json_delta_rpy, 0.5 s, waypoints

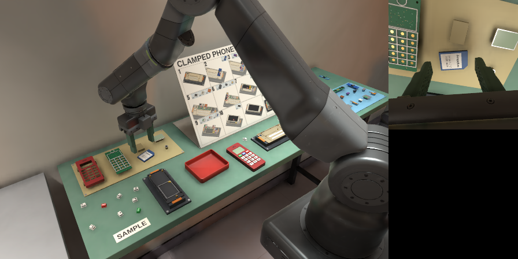R 594 238 53, 0 0 -100, 31 -95 0, 62. Base. Camera -87 442 594, 70 -41 -58, -53 -85 -4

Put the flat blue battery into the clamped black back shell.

{"arm": {"position": {"x": -0.5, "y": -0.6, "z": -34.7}, "rotation": {"roll": 0.0, "pitch": -0.3, "yaw": -1.1}}}
